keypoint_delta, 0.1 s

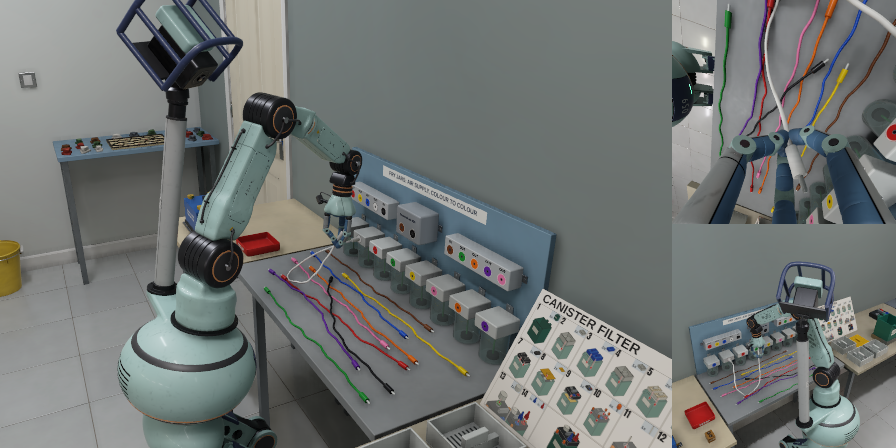R 2 697 1606, -11 99 -12, 95 14 26, 0, tips 0 0 144, 6 9 144, -6 4 148. Base. Camera 871, 0 37 93, 100 0 0

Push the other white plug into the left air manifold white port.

R506488526448490464555510520t500534467i463474453m545473437 B500500500
